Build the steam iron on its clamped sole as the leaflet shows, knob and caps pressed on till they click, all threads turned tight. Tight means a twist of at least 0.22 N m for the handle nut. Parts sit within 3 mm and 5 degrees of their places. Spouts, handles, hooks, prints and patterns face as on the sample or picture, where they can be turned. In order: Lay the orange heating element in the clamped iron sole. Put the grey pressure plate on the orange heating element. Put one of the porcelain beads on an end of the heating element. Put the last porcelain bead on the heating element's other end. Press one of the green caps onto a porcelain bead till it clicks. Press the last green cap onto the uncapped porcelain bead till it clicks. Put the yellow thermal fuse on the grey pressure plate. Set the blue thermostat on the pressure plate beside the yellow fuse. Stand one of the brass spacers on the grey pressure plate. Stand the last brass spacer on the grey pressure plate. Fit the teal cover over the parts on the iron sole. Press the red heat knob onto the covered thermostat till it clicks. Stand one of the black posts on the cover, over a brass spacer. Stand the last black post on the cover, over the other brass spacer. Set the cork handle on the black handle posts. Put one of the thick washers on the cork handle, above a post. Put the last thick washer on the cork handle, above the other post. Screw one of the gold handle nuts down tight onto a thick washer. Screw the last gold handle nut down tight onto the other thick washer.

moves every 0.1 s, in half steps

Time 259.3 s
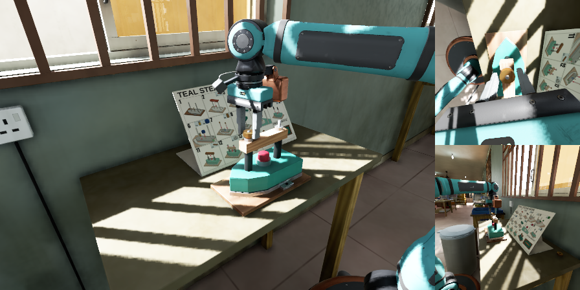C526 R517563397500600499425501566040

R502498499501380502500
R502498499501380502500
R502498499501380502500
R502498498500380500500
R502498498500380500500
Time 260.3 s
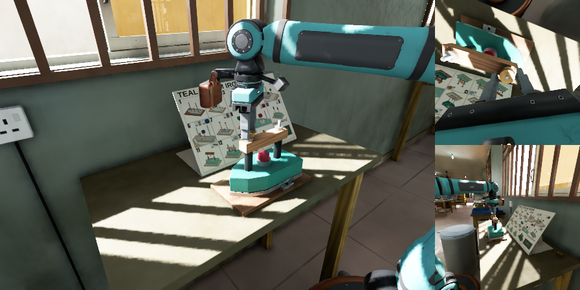C526 R517562397501600500467500406040

R504498499501464502500
hold
hold
hold
R502498498498502500460
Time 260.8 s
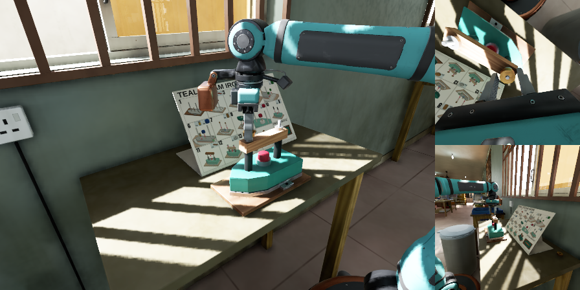C526 R517562397500600500482501402040

hold
R502498498500500500500
hold
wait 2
R502498498500540500500
R502500498500582500500
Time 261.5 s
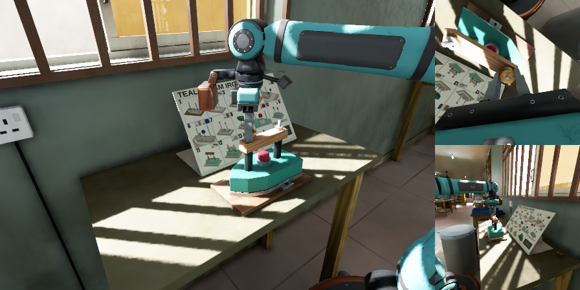C526 R517562397500600500481500402029

R501500498500608500500
R501500497500612500500
R502500499500612500500
R501500499500612500500
R501500498500612500500
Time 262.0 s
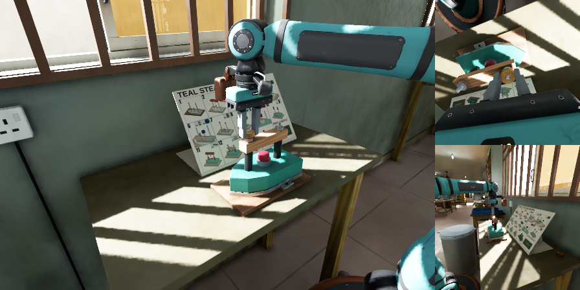C526 R517562397500600500409500459029

R501500498500612500500
R500500498500612500500
R502500498500606500500
R502500498500572500500
R502500499500534500500
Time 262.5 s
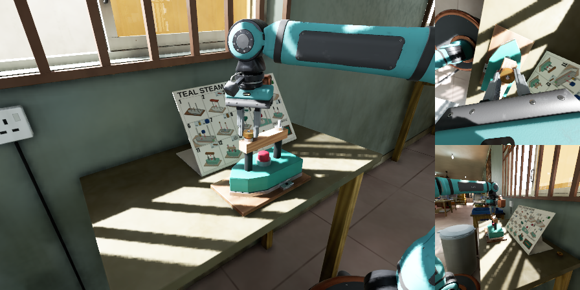C526 R517563397500600500408500539029

hold
hold
hold
R502500499500546500500
R502500499500590500500
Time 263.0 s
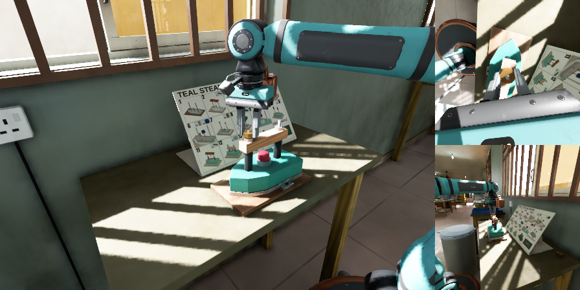C526 R517563397500600500417500556029

R502500499500618500500
R502500499500622500500
R501500498500624500500
R503500499500618500500
R503500499499582502500
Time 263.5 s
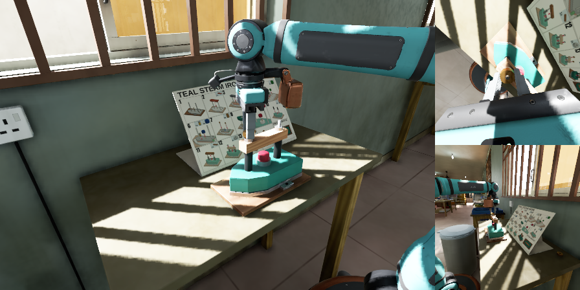C526 R517563397500600500495500600029

R502500498500542502500
hold
hold
hold
R502500498500508500514
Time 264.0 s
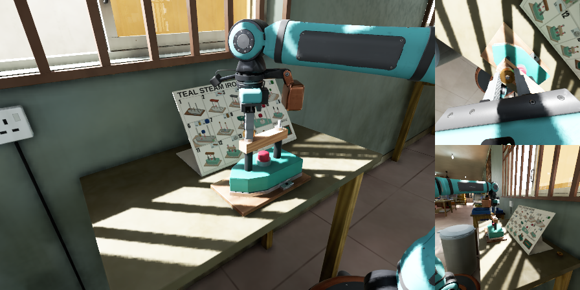C526 R517563397499600500503500600029

hold
hold
hold
hold
hold
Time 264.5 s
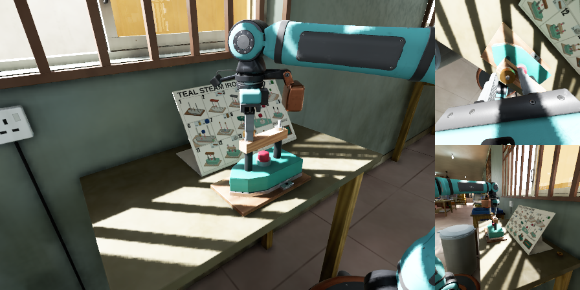C526 R517563397500600500506500600043

R508474504500500500505
R517448511
R540428530
R561424548
R584434571
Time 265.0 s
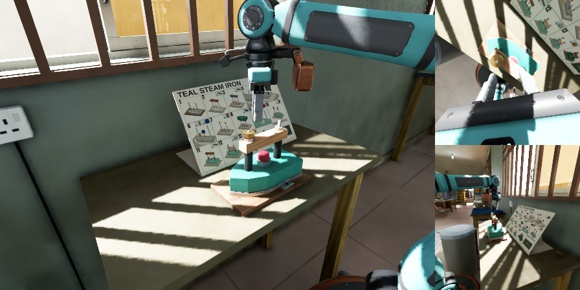C526 R524550403499600500506500600048

R597448587
R604466598
R602478604
R600490608
R597498613502500500500
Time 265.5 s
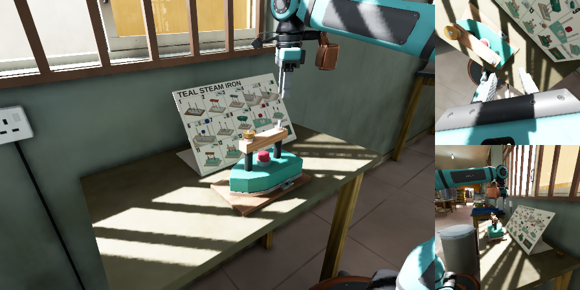C526 R545544424499600499506501600048

R593506615502500502500
R587512619
R581518622502500504500
R577524624502500504500
R573528626502502506500
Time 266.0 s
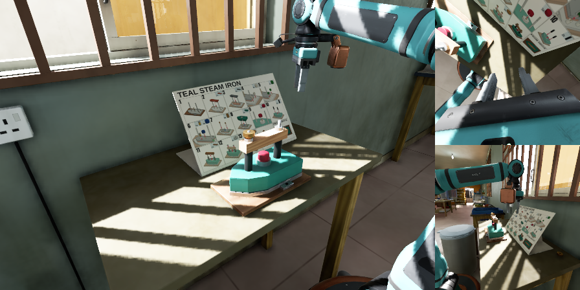C526 R565547452495600499505501600048

R567532627502502504500
R559538629502500504500
R550542631502500504500
R542546634502500506500
R534550634502500506500
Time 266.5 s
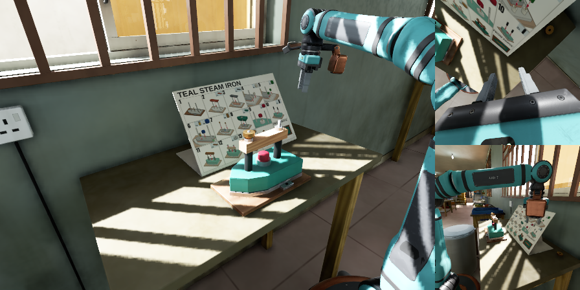C526 R578557486490599500506501600048

R520554633502500506500
R507560632502500504500
R489566629502500504500
R473568624502500504500
R450574609
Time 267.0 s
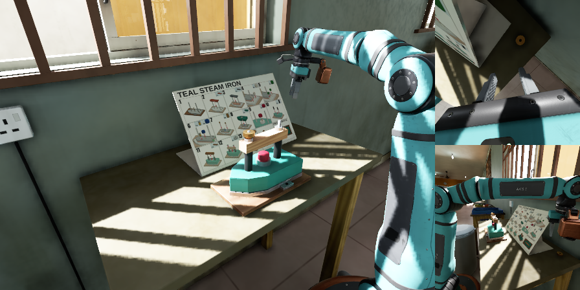C526 R577572517486599500506501600048

R435580592
R427588562
R436590538
R455574514
R478552503
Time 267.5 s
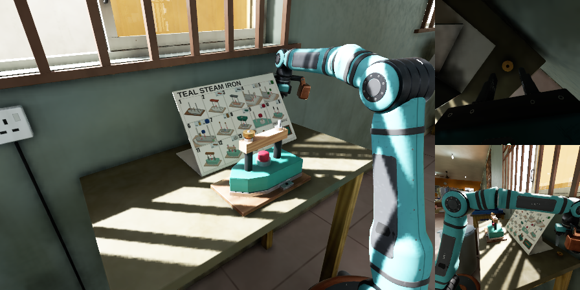C526 R564592529486599500506500600048

R492528498
R498514498
R498504498
hold
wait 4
R498496496
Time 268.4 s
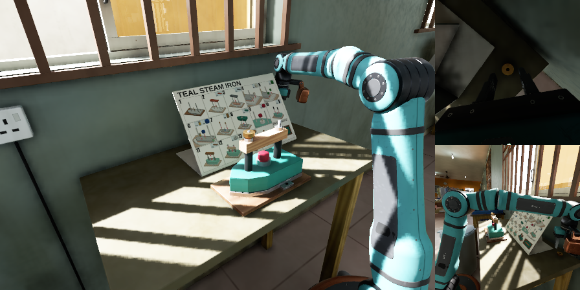C526 R563595529486599501506500600048

hold
hold
hold
R500518498
R500536496
